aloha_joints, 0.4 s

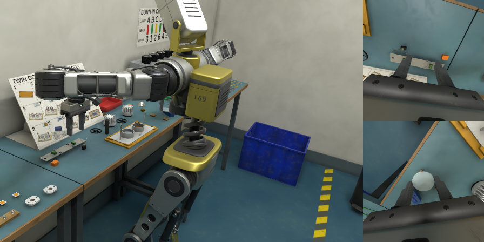R joints 50 97 -78 127 -104 65 -106, 270 -394 72, 1 0 -100, 64 77 1, 50. L joints 91 50 -104 118 -96 78 -113, 380 186 122, 1 0 -100, 2 100 0, 54. Torso joints 439. Base. Camera -421 1150 713, 33 -86 -38, -90 -41 13
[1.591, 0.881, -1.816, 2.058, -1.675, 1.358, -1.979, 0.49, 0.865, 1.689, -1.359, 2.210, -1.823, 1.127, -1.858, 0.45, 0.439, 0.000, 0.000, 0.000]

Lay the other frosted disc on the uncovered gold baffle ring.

[1.589, 0.881, -1.818, 2.057, -1.677, 1.356, -1.978, 0.49, 0.988, 1.501, -1.268, 2.362, -1.805, 1.400, -1.570, 0.36, 0.440, 0.000, 0.000, 0.000]
